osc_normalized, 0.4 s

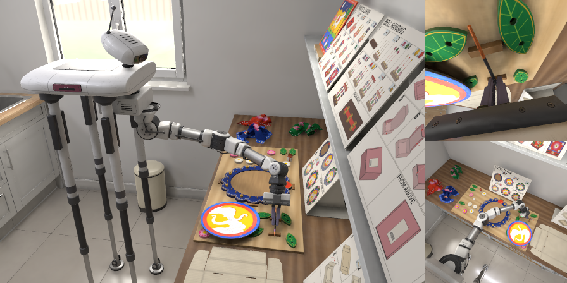R 881 -327 49, 0 -59 -80, 100 0 0, 5. Base. Camera 860 -1566 1005, -17 89 -43, 98 18 -2

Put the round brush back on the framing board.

[0.003, 0.002, -0.033, -0.003, 0.007, 0.009, 1.00, 0.000, 0.000, 0.000]
